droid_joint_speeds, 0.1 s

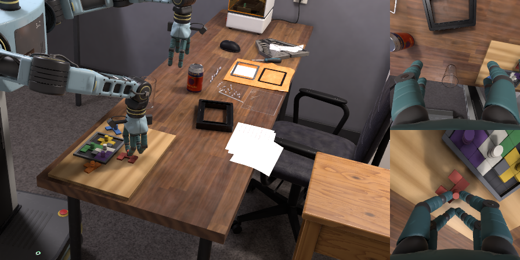R joints 99 25 -117 88 100 -68 -65, 501 -101 788, 0 0 -100, -56 83 0, 8, tips 18 -10 130, 19 14 130, -19 6 130, -19 -6 130. L joints 105 39 -92 72 99 -101 123, 561 247 990, 0 0 -100, 0 -100 0, 112, tips 19 66 131, 19 -66 131, -19 -66 131, -19 66 131. Torso joints 605. Base. Camera 839 -1372 1659, -10 85 -51, 98 17 9

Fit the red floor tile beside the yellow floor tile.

[0.08, 0.01, 0.06, 0.04, 0.05, -0.10, 0.02, 1.00, 0.000, 0.000, 0.000, 0.000, 0.000, 0.000, 0.000, 0.000, 0.000, 0.000, 0.000, 0.000, 0.00, 0.00, 0.00, 0.00, 0.00, 0.00, 0.00, 0.00, 0.000, 0.000, 0.000, 0.000, 0.000, 0.000, 0.000, 0.000, 0.000, 0.000, 0.000, 0.000, 0.000, 0.000, 0.000, 0.00]
